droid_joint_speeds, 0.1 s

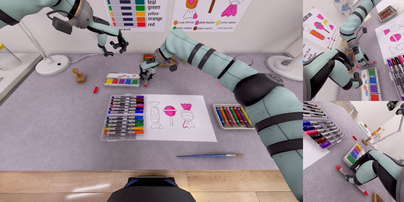R joints 101 35 -63 61 132 -74 -30, 660 28 29, 0 11 -99, 0 99 11, 9, tips 13 24 104, 13 54 105, 5 37 62. L joints 116 69 -69 93 131 -76 13, 621 122 181, -1 -1 -100, -50 86 0, 11, tips 14 -23 90, 14 -56 92, 6 -37 62. Torso joints 65. Base. Head 0 33. Camera 289 1 389, 55 0 -84, 0 -100 0

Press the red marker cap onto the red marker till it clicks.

[-0.07, -0.03, 0.01, -0.03, -0.04, 0.04, -0.07, 0.88, 0.000, 0.000, 0.000, 0.000, 0.000, 0.000, 0.000, 0.000, 0.000, 0.00, 0.00, 0.00, 0.00, 0.00, 0.00, 0.00, 0.86, 0.000, 0.000, 0.000, 0.000, 0.000, 0.000, 0.000, 0.000, 0.000, 0.000, 0.000, 0.000, 0.00, 0.00, 0.00]
